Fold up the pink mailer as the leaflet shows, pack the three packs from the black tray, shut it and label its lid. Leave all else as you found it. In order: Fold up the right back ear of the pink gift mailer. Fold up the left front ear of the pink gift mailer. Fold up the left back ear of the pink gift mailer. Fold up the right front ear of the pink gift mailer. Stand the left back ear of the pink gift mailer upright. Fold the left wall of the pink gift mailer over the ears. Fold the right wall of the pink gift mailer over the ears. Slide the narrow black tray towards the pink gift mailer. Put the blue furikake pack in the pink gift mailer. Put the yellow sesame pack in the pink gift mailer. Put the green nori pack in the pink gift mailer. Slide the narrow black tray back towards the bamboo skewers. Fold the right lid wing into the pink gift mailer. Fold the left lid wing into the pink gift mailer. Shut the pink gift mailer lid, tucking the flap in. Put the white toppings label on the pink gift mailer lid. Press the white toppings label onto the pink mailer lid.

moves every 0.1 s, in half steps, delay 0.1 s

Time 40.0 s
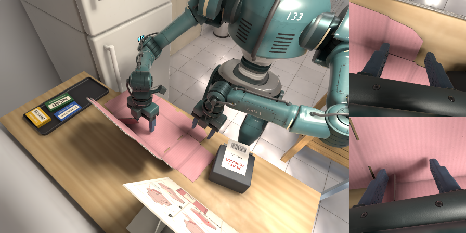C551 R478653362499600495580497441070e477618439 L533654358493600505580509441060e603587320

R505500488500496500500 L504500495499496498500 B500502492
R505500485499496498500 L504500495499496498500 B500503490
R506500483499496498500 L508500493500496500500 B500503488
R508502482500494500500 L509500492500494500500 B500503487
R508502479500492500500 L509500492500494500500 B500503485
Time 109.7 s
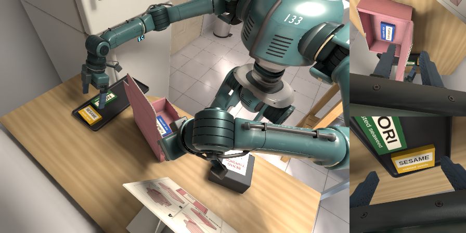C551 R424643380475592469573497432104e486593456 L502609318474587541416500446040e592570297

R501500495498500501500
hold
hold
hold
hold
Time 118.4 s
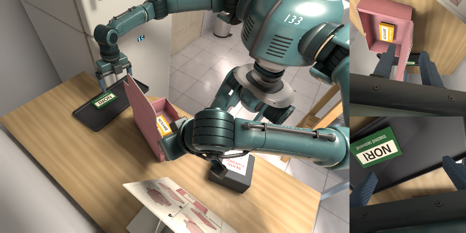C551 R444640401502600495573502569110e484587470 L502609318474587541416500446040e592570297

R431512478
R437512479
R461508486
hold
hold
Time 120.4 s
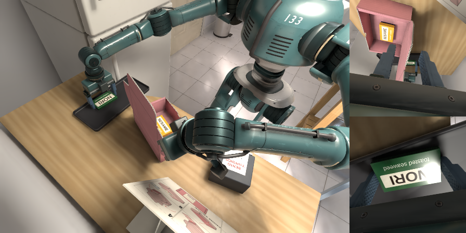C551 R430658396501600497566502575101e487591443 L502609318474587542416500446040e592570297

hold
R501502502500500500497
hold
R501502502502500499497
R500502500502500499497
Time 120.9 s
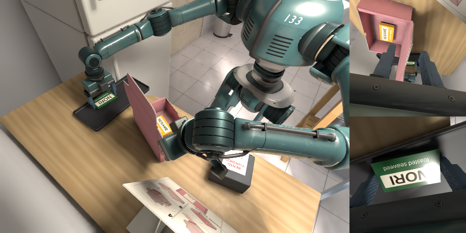C551 R430658396501600497566502575099e487591444 L502609318474587542416500446040e592570297

R500502500500500500497
R500502500500500500497
R500502500502500499497
R500500500502500499497
R500500500500500500497
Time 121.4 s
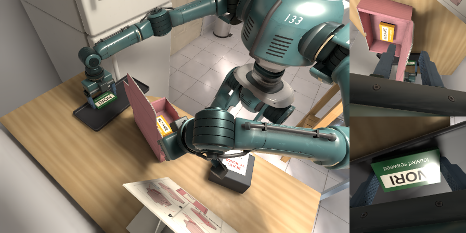C551 R429657396501600497566501575098e488591443 L502609318474587542416500446040e592570297

R500486500500500500497
R503468501500500500497
R516450504e483478547
R535440512
R557446522499508498497
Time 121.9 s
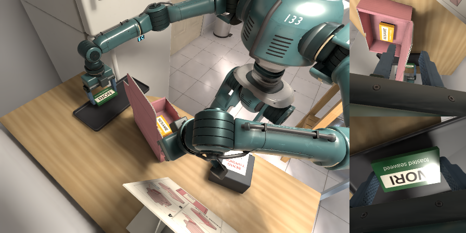C551 R432649397501600497566502575098e486588449 L502609318474587542416500446040e592570297

R575458528499522498497
R585468531501548497497
R591472528501576497497
R592476522502592499497e509496567
R592480515501596497500
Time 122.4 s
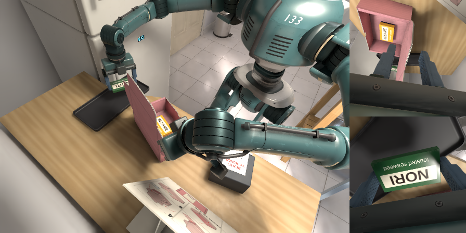C551 R454639404501600497592501540098e485587473 L502609318474587542416500446040e592570297

R591482493501598497500
R587486467501596497500
R579492444502596499500
R568494430502596499500
R558494422499590498500e495512429
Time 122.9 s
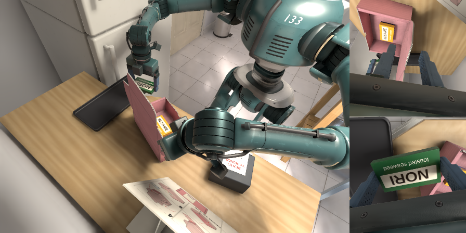C551 R477635397501600498588498452098e486589475 L502609318474587542416500446040e592570297

R551496417499582498500
R543496412500556500500
R537498409500522500500
R531506407498504501497
R528518414498500501497
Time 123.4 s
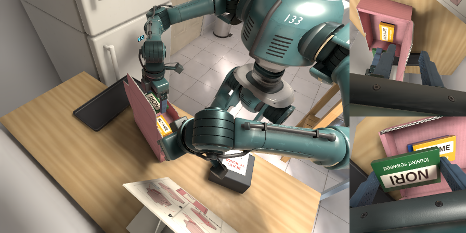C551 R490634374502600498554497416098e486592452 L502609318474587542416500446040e592570297

R522544434500500500497
R514574461500498500497
R507572484498498501497
R501550497498500501512e505516501
R498524501
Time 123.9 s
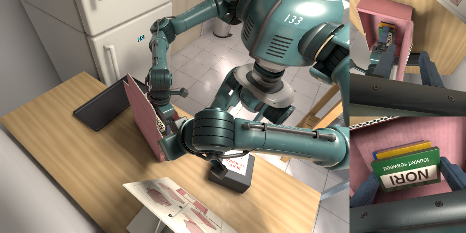C551 R494649361502600498554497416098e491598438 L502609318474587542416500446040e592570297

hold
hold
hold
hold
R505452497
R508406498500500500460
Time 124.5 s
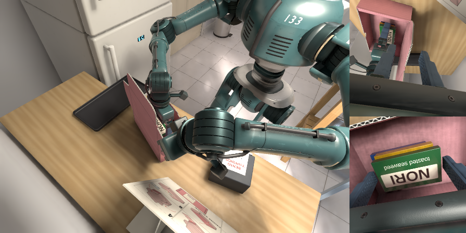C551 R494650361502600498554497416110e492598438 L502609318474587542416500446040e592570297

R499398519500498500460
R486418548501496502460
R467454575501488506460
R454486595502480511460e478484592
R449506602501478513460e484488602
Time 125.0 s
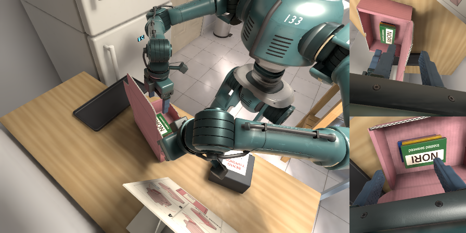C551 R490629373498600497559499420078e487590446 L502609318474587542416500446040e592570297

R445516600501478513460
R442534590503476512462
R437548579503476512500
R435562566503478512500
R439568554503480512500
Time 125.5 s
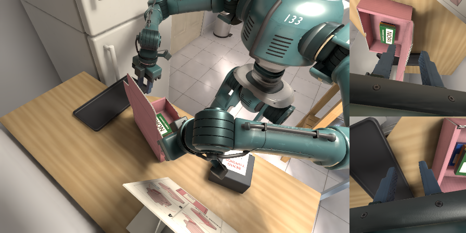C551 R474638398485599496575509434033e485589473 L502609318474587542416500446040e592570297

R464544530502486508500
R487514510
hold
hold
R499526503500498500500
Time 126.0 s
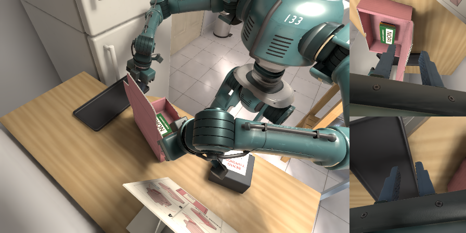C551 R467646403481598496580513441026e487591480 L502609318474587542416500446040e592570297

R499552505500496500500
R500552504
R501536502500498500494
R500520500
R500506500498500501494
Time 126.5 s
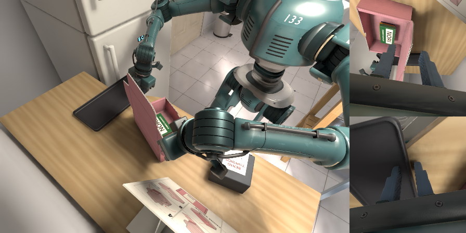C551 R467656404481598495581513443020e489595481 L502609318474587542416500446040e592570297

R500500500500500500494
R500498500500500500494
R500498500500500500495
R500500500500500500497
R500500500500500500497
